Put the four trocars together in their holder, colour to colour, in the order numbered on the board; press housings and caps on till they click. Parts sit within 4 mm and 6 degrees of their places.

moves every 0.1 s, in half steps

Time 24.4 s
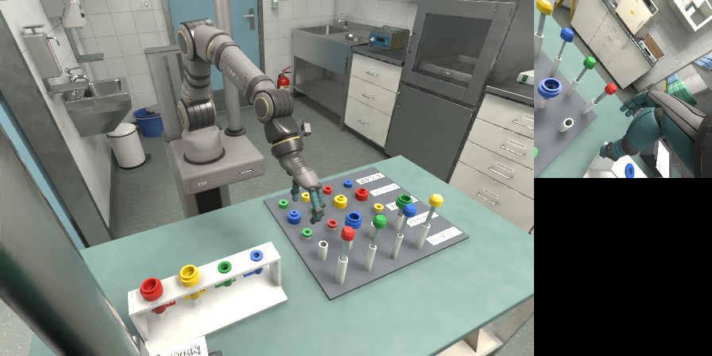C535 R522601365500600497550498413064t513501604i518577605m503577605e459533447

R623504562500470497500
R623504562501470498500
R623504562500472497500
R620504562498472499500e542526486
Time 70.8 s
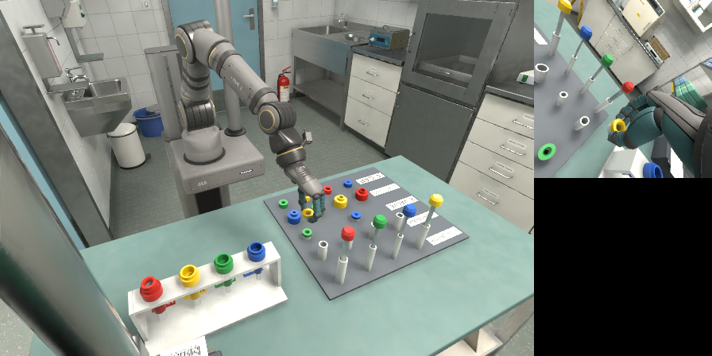C535 R520608367500600500549500413021t513521605i517555605m503555605e458534445

R377472428500530500500
R373476433500532500500
R370478434500532500500
R372478435500532500500
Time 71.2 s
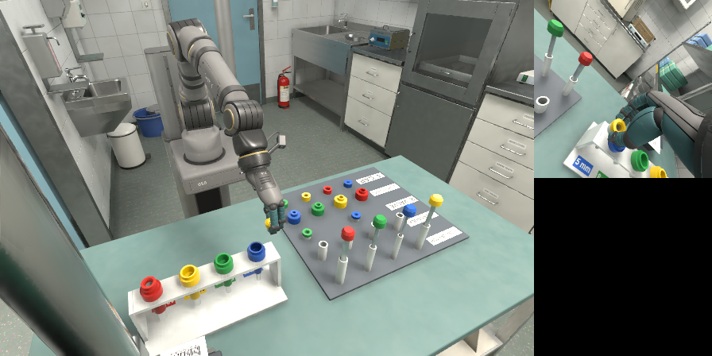C535 R499604356501600500533500406021t513521605i517555605m503555605e452533445

R370480434500532500500
R372486435500532500500
R372492435500530500500
R378506437500528500500
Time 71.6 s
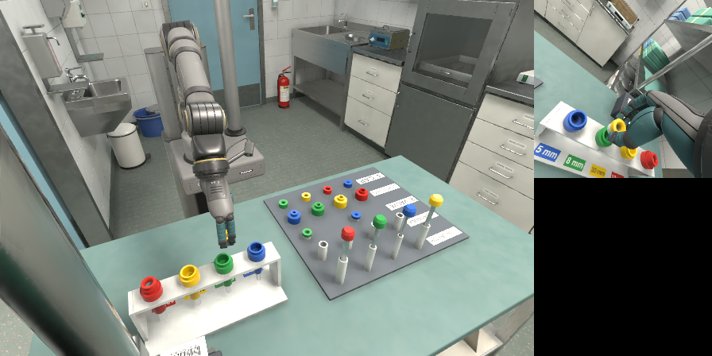C535 R478601345501600500516500401021t513521605i517555605m503555605e449533443

R386520443499526502500
R416536456499520502500
R445542473499512502500
R473534486500506500500
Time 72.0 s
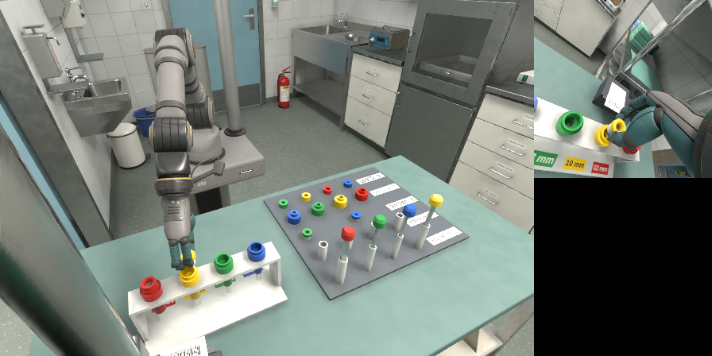C535 R462606337500600500503500400021t513521605i517555605m503555605e446536437

R489520495
hold
hold
hold
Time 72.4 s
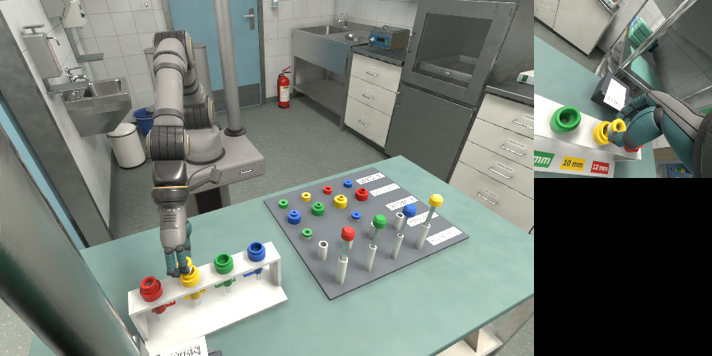C535 R461608336500600500502500400021t513521605i517555605m503555605e446537436

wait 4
R501500498
hold
hold
R500500500
hold
hold
R500502503
R499508504
